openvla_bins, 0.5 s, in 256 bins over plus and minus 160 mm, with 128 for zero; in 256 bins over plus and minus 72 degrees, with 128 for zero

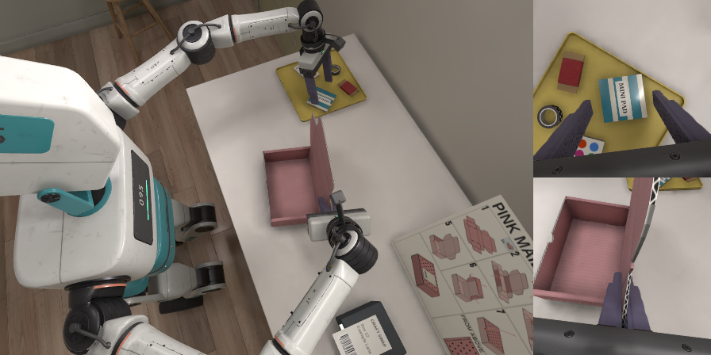R 151 65 783, -3 -27 96, 99 -11 0, 3. L 183 -293 981, 28 49 83, -50 81 -31, 93. Base. Camera 863, -4 -38 -93

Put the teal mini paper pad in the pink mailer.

128 128 128 128 128 128 0 131 131 129 129 126 129 185 128 128 128
